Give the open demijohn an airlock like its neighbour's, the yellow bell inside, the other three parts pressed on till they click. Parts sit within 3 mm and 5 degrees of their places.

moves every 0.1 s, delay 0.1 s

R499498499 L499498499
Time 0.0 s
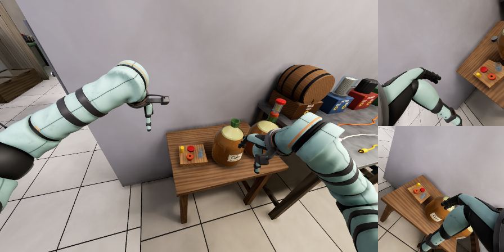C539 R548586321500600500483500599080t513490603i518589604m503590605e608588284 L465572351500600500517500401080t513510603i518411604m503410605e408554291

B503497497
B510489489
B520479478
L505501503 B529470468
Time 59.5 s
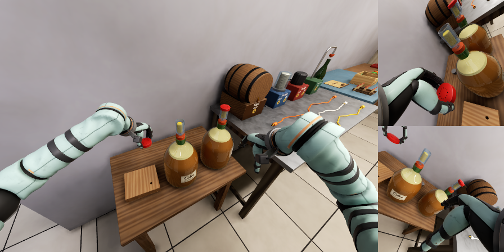C539 R548586321500600499483500599080t513490603i518589604m503590605e608588284 L455602349500600500468500405039t512488605i518435605m503436605e396576278

L477545490t501481496
L478546490i500511498
L479547491
L481547492
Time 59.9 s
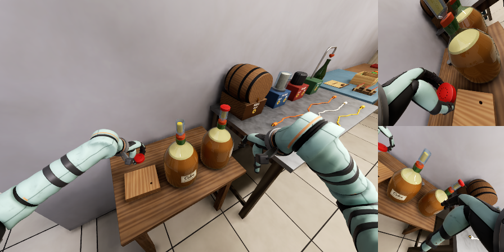C539 R548586321500600500483500599080t513490603i518589604m503590605e608588284 L445623345500600500468500405040t512488604i518435605m504436605e391587268

L483548493
L484548493
L485549493
L487549494
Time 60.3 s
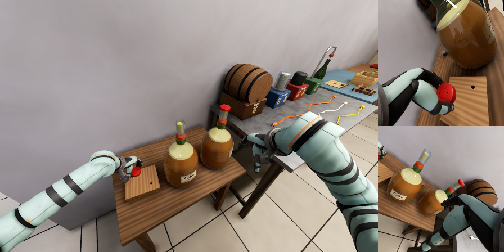C539 R548586321500600500483500599080t513490603i518589604m503590605e608588284 L437645342500600500468500405040t512488604i519435605m504436605e390596259

L490545495
L493539496
L497530497
L499521498
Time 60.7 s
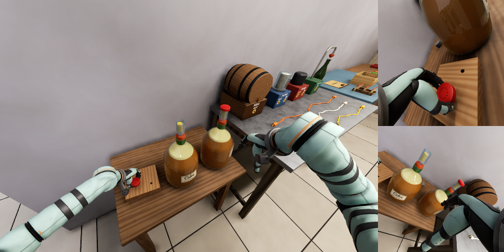C539 R548586321500600500483500599080t513490603i518589604m503590605e608588284 L433665341500600500468500405040t512488604i519435605m504436605e394603255

L500510499t502481497i499511498
L500502500
hold
hold
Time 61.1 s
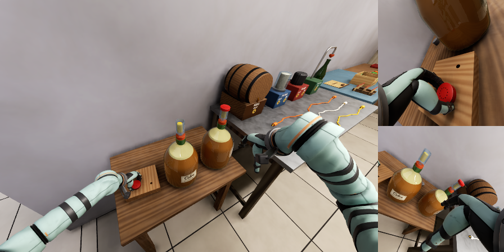C539 R548586321500600500483500599080t513490603i518589604m503590605e608588284 L433669341500600500468500405040t512488604i518435605m504436605e396605255

L500498499
hold
L501498499
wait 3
Lt501490499i500505499m500503499
Lt500499500i500501500m500501500
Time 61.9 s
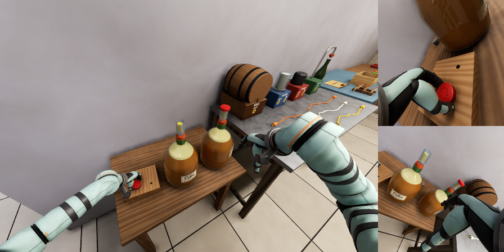C539 R548586321500600500483500599080t513490603i518589604m503590605e608588284 L434669341500600500468500405040t513488605i518435605m504436605e396605255

Lt500501500i500499500m500499500
Lt500502500i500498500m500498500
Lt500502500i500498500m500497500
Lt500502500i500497500m500497500
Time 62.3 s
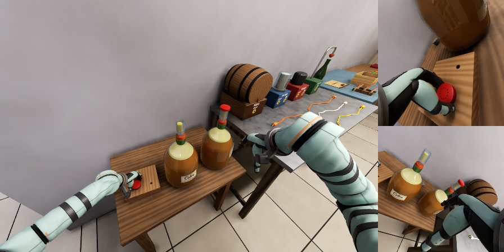C539 R548586321500600500483500599080t513490603i518589604m503590605e608588284 L434669341500600500468500405044t513490605i518433605m504434606e396605255

Lt500507500i500492500m500492500
Lt500506500i499493500
Lt500504500
hold
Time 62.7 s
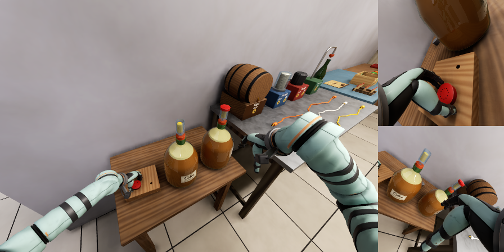C539 R548586321500600500483500599080t513490603i518589604m503590605e608588284 L434669341500600500468500405055t513495605i518427605m503428606e396605255

L500492499
L500480499
L501467500
L504456501
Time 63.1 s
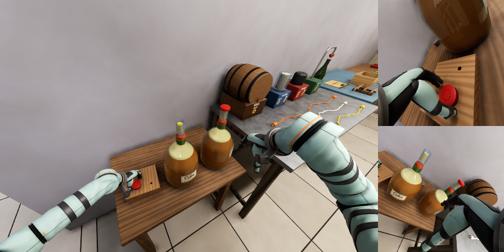C539 R548586321500600499483500599080t513490603i518589604m503590605e608588284 L434665341500600500468500405058t512496605i518425605m503426605e394604254

L508450502
L512448504
L514448505
L516448505
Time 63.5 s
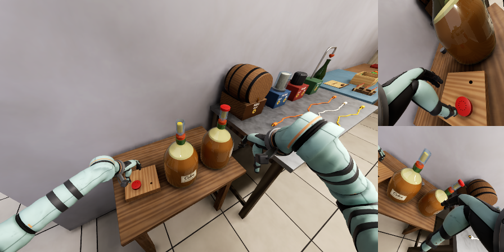C539 R548586321500600500483500599080t513490603i518589604m503590605e608588285 L437645342500600500468500405058t512496605i518425605m503426605e390597258

L517448506
L519449507
L521450507
L522450507
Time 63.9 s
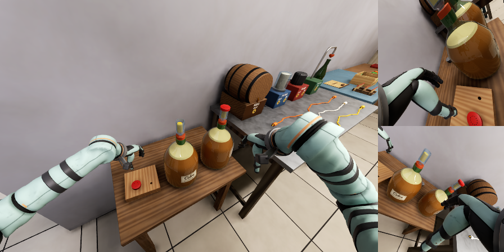C539 R548586321500600500483500599080t513490603i518589604m503590605e608588284 L445623345500600500468500405058t512496605i518425605m503426605e390588266

L523451507
L524452508
L526452509
L527454510
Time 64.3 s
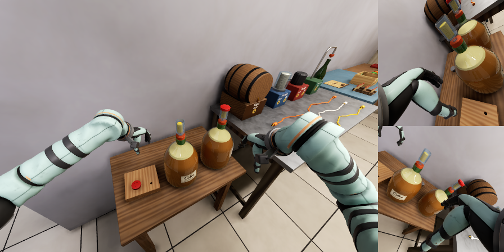C539 R548586321500600500483500599080t513490603i518589604m503590605e608588284 L455602349500600500468500405058t512496605i518425605m503426605e395577277

L529456510
L532458511
L536462513
L539467514
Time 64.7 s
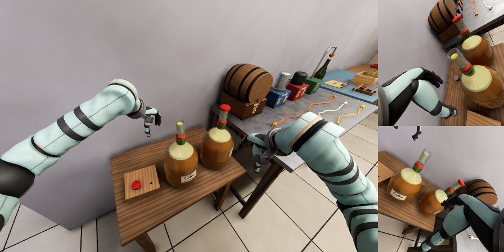C539 R548586321500600500483500599080t513490603i518589604m503590605e608588284 L468583354500600500468500405058t512496605i518425605m503426605e406564288

L540476514
L539488513
L532499511
L520508507
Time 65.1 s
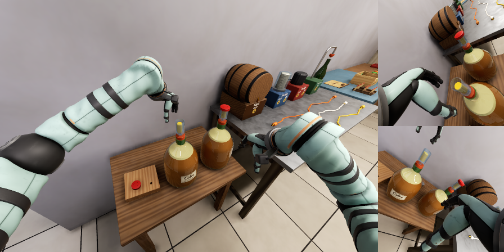C539 R548586321500600500483500599080t513490603i518589604m503590605e608588284 L485573361500600499468499405058t512496605i518425605m503426605e423555296

L509510503
L502505500
hold
hold
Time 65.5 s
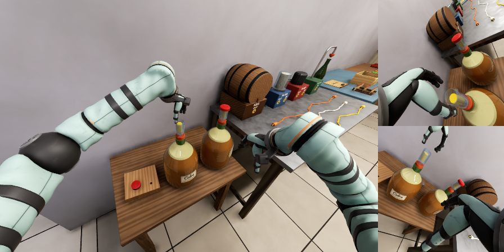C539 R548586321500600499483501599080t513490603i518589604m503590605e608588284 L491576363500600500468500405058t512496605i518425605m503426605e429556297

hold
hold
hold
L498499498
hold
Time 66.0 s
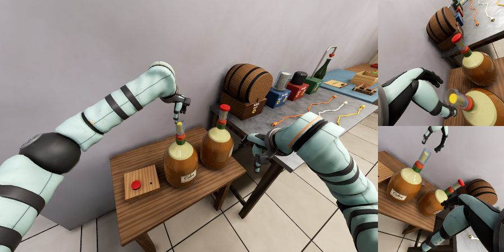C539 R548586321500600499483500599080t513490603i518589604m503590605e608588284 L491576363500600500468500405058t512496605i518425605m503426605e428556297

hold
hold
L500497501t500506500i500494500m500493500
L501495504t500511500i500488500m500488500
L503495511t500513499i500487499m500486500
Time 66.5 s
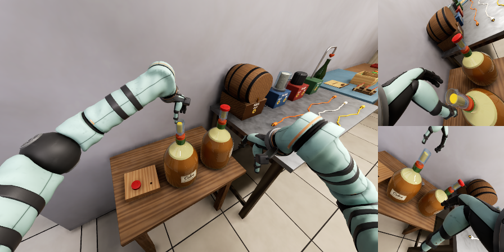C539 R548586321500600500483500599080t513490603i518589604m503590605e608588284 L491576364500600500468500405064t512499605i518422606m503423606e429556297

L505496517
L506499520i500497499
L505501519
L503505513
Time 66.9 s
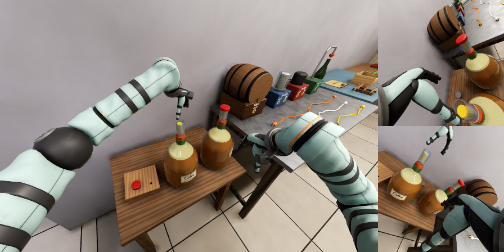C539 R548586321500600500483500599080t513490603i518589604m503590605e608588284 L494576372500600499468499405080t512510603i518411604m503411606e436553298

L501509507
L500512502
L499513499
L499511498
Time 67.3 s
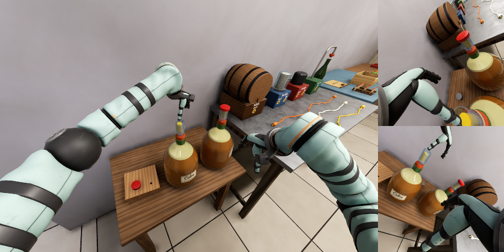C539 R548586321500600500483500599080t513490603i518589604m503590605e608588284 L495580375500600500468500405080t512510603i518411604m503411606e441554298

L499507498
L500504498
L499502498
L499501498
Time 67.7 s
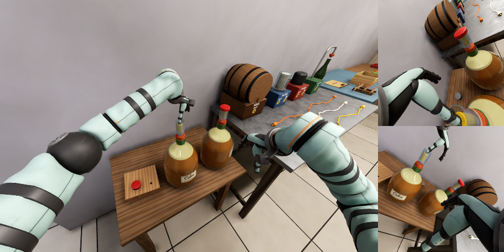C539 R548586321500600500483500599080t513490603i518589604m503590605e608588284 L495584375500600500468500405080t512510603i518411604m503411606e440556297

hold
L500499498t501500500
hold
L501499498
Lt501500500
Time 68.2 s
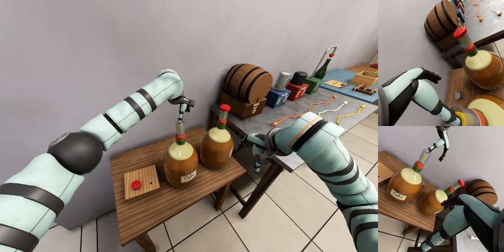C539 R548586321500600500483500599080t513490603i518589604m503590605e608588284 L495584375500600500468500405080t512511603i518411604m503411606e440556297

hold
L500498498
L499496498
L499493498
L499486498
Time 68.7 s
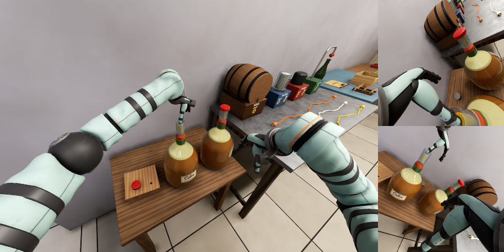C539 R548586321500600499483500599080t513490603i518589604m503590605e608588284 L495584375500600500468500405080t513511603i518411604m503411606e441556297

L499481498
L498486499
hold
L499498498
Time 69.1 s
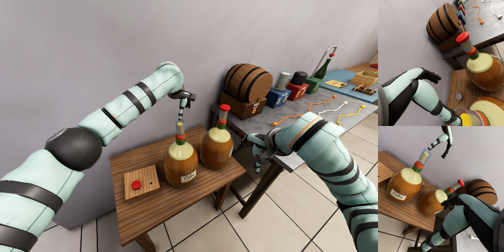C539 R548586321500600500483500599080t513490603i518589604m503590605e608588284 L495578375500600500468500405080t513511603i518411604m503411606e441553298

hold
L498498498t500492502i500503501m500502500
L493493495t500490502i500508501m500508500
L486489490i500512501m500511500
L474495485t500494500i500511500m500511500
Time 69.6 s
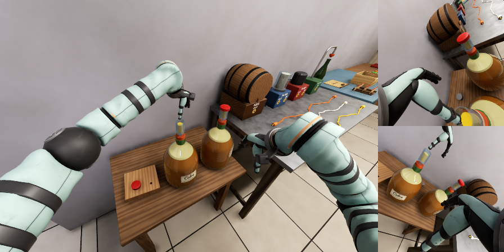C539 R548586321500600499483500599080t513490603i518589604m503590605e608588284 L494577374500600500468500405079t513506604i518414605m503413606e440553298

L464504480i500503500m500504500
L460514478t499497500i500503500m500504500
L460522478t499496500m500503500
L462528478m500501500
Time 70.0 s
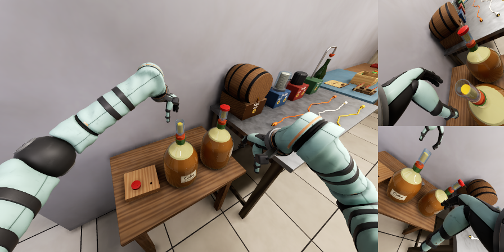C539 R548586321500600500483500599080t513490603i518589604m503590605e608588284 L481579367500600501468501405064t513500605i518423606m503422606e423560295

L464531479t500499500i500500499m500502500
L466534481t500498500i500501500
L468536482t501491500i500506500m500504499
L470537483t500498500i500502500m500501500
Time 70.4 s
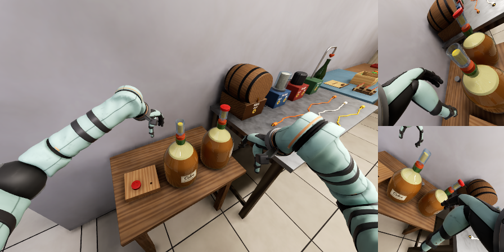C539 R548586321500600500483500599080t513490603i518589604m503590605e608588284 L465593358500600501468501405059t512497605i518426605m504425606e406571287

L471538484t500501500i500499500m500499500
L472539484m500498500
L474540485m500499500
L475541486
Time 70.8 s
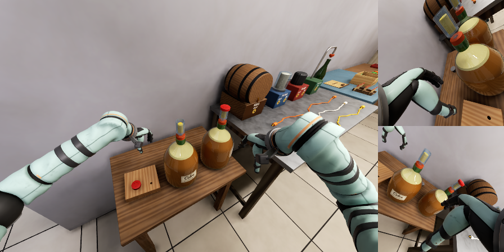C539 R548586321500600499483500599080t513490603i518589604m503590605e608588284 L453610352500600500468500405056t513495605i518427605m504426605e396581276

L476542486
L478543487
L479543488
L481544489
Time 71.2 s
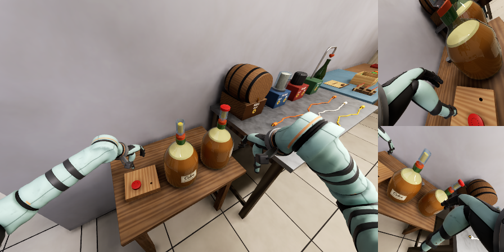C539 R548586321500600500483500599080t513490603i518589604m503590605e608588284 L442629346500600500468500405058t512496605i518426605m504425605e390590265

L483544490
L487541491
L491536494
L495528496
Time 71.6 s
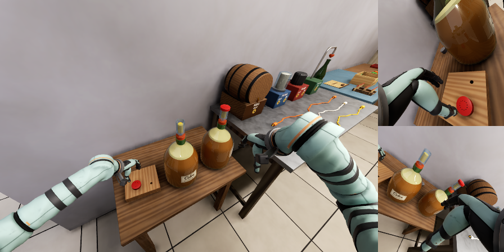C539 R548586321500600500483500599080t513490603i518589604m503590605e608588284 L435649342500600500468500405058t512496605i518426605m504425605e390597257

L498520497
L500510499
hold
hold
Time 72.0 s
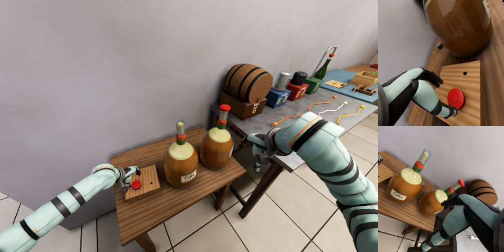C539 R548586321500600500483500599080t513490603i518589604m503590605e608588284 L434659341500600500468500405058t512496605i518426605m504425605e392601255

L500498499
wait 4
L501498500
hold
hold
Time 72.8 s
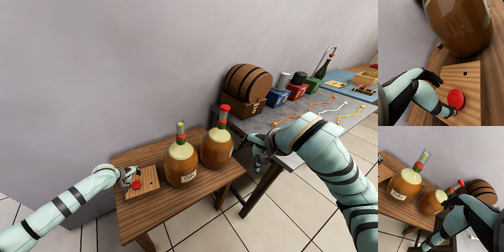C539 R548586321500600500483500599080t513490603i518589604m503590605e608588284 L434659341500600500468500405058t512496605i518426605m504425605e392601255

hold
L500507497t500499500i500501500m500501500
L500515496t500494500i500505500m500503500
L500516497t500499500i500501500m500501500
L499515498t500492500i500505500m500503500
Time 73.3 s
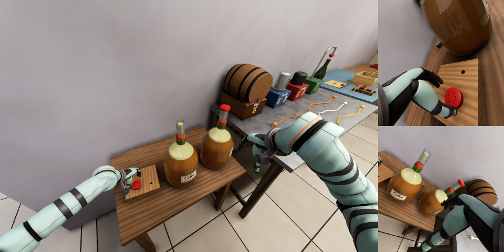C539 R548586321500600500483500599080t513490603i518589604m503590605e608588284 L434662341500600500468500405056t513495605i518427605m504426605e393602255

L500512499t500502500i500498500m500499500
L500508499
L500504499
hold
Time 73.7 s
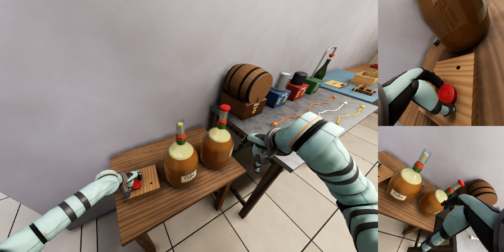C539 R548586321500600500483500599080t513490603i518589604m503590605e608588284 L434668341500600500468500405052t513493605i518428605m504427605e395604255

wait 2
Lt500497500i500505500m500505500
hold
Lm500505500
Lt500497500i500505500m500505500
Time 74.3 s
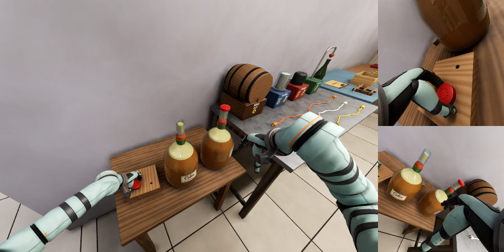C539 R548586321500600500483500599080t513490603i518589604m503590605e608588284 L434669341500600500468500405050t513493605i517430605m504429605e395605255

Lt500497500i500505500m500505500
Lt500497500i500505500m500505500
Lt500501500i501500500m500505500
Li500499500m500505500
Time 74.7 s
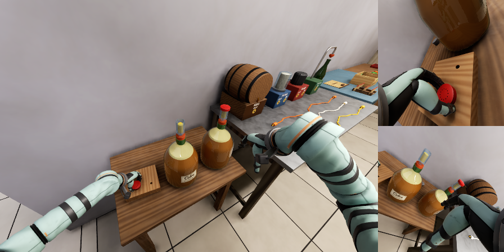C539 R548586321500600500483500599080t513490603i518589604m503590605e608588284 L434669341500600500468500405043t513491605i518435606m504435605e395605255

Lt500497500i500503500m500501500
Lt501489499i500508499m500501499
Lt501482498i500511498m500503499
Lt501482497i500510498m500505498
L500493499t501482497i499512497m500507498
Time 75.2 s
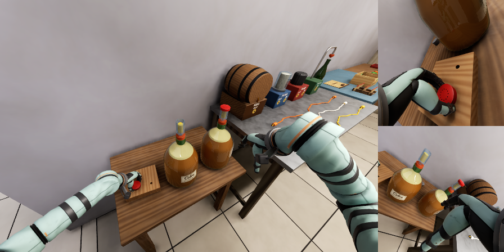C539 R548586321500600500483500599080t513490603i518589604m503590605e608588284 L434669341500600500468500405041t513490605i518436605m504436605e395605255

L500483499
L502471500i499512498
L506459501m500506499
L509451503
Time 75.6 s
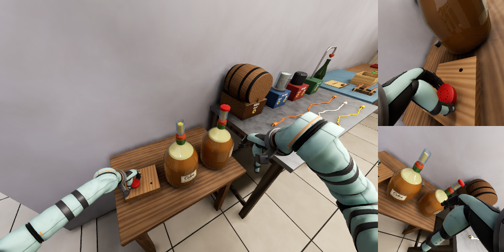C539 R548586321500600500483500599080t513490603i518589604m503590605e608588284 L434662341500600500468500405040t513490604i518437605m503437605e393603255

L512449504
L514448505
L516447506
L517448506
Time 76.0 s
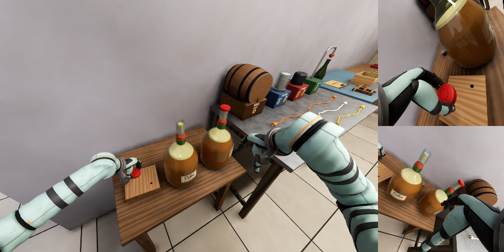C539 R548586321500600500483500599080t513490603i518589604m503590605e608588284 L439641343500600500468500405040t513490604i518437605m503437605e390596259

L519449506
L520449507
L521449508
L523450508
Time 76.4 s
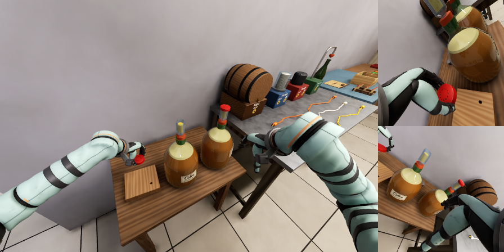C539 R548586321500600500483500599080t513490603i518589604m503590605e608588284 L447619346500600500468500405040t513490604i518437605m503437605e391586269

L524452508
L525453508
L527453509
L530455511
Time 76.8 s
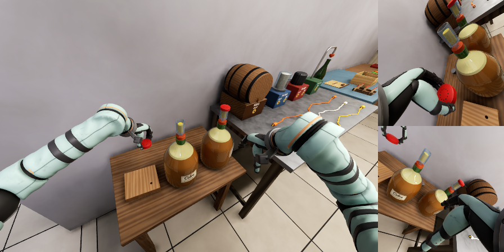C539 R548586321500600500483500599080t513490603i518589604m503590605e608588284 L458598350500600500468500405040t513490604i518437605m503437605e397575280

L532458512
L534461512
L538466513
L540475514
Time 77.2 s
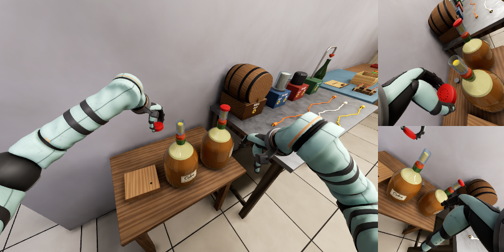C539 R548586321500600500483500599080t513490603i518589604m503590605e608588284 L472580355500600500468500405040t513490604i518437605m503437605e410562290

L539486514
L532497512
L521507508t500482498
L511509503
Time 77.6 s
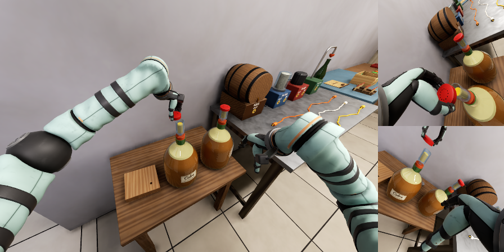C539 R548586321500600500483500599080t513490603i518589604m503590605e608588284 L488573362500600499468499405040t513490604i518437605m503437605e426555296

L503504500
hold
hold
hold
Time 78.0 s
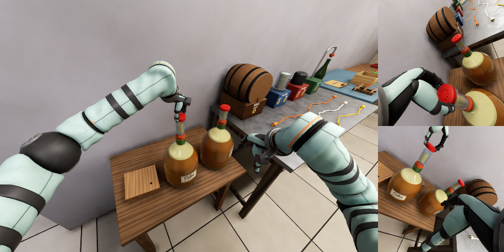C539 R548586321500600500483500599080t513490603i518589604m503590605e608588284 L492576363500600500468500405040t512490605i518437605m503437605e429556297

hold
hold
L498499498
hold
hold
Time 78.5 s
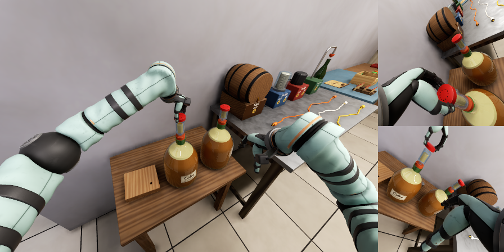C539 R548586321500600499483500599080t513490603i518589604m503590605e608588284 L491576363500600500468500405040t512490605i518437605m503437605e429556297

L499498499
hold
Lt502476495i499515497m501508498
L499501499t504459486i499527491m501514495
L499504499t507446471i499537483m501520492
L499505499t507446471
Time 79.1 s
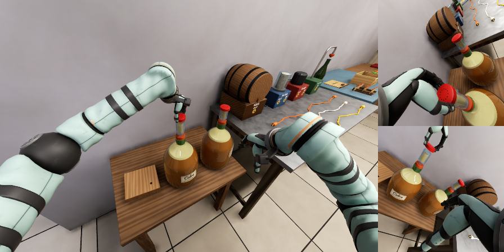C539 R548586321500600500483500599080t513490603i518589604m503590605e608588284 L491577363500600500468500405039t512489605i517437605m503437605e429556297

L499506499t508446470i499539482m501522492
L499507498i499539481
L499507498m500523491
L499508499
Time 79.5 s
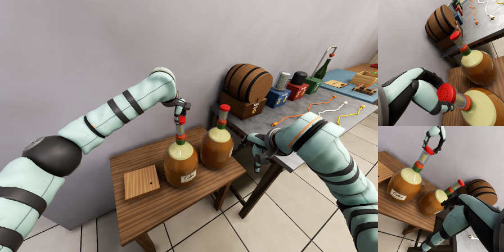C539 R548586321500600500483500599080t513490603i518589604m503590605e608588284 L491580363500600500468500405038t511488605i518437605m505437605e428558296

L500509499
L499509498
L499513498
L499513499
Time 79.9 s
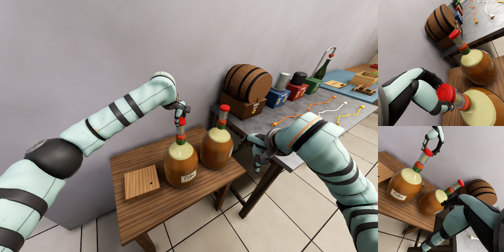C539 R548586321500600500483500599080t513490603i518589604m503590605e608588285 L491583364500600501468501405037t512487604i517437605m501438605e428560297

hold
hold
hold
L499504499t507450475i500535485m503519493
L499498499t506456482i500531489m502517495
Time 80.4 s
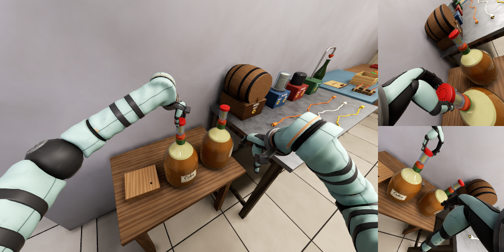C539 R548586321500600500483500599080t513490603i518589604m503590605e608588285 L491583364500600501468501405038t512488604i517437605m501438605e428560297

L499496499t504462487i500527492m502514496
L499496498t503468491i499522494m501512497
Lt502471493i499520495m501511497
L500496498t502473493i499519495m501510497
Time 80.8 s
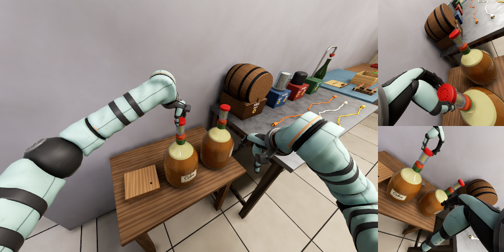C539 R548586321500600499483501599080t513490603i518589604m503590605e608588284 L491582363500600500468500405039t513489604i518437606m503438605e429559296

Lt502474494i499518496
Lt502475495i499517496m501509497
Lt501481497i500512497m500507498
Lt500493499i500504499m500502499
Lt500500499i500499500m500499500
Lt500501500i500499500
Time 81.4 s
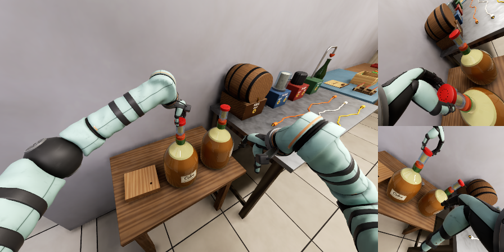C539 R548586320500600499483500599080t513490603i518589604m503590605e608588284 L492582363500600500468500405041t513490604i518436605m503437606e428559296

Lt500501500i500498500m500498500
L499498498t500502500i500498500m500498500
Lt500504500i500495500m500494500
Lt500507500i500490500m500489499
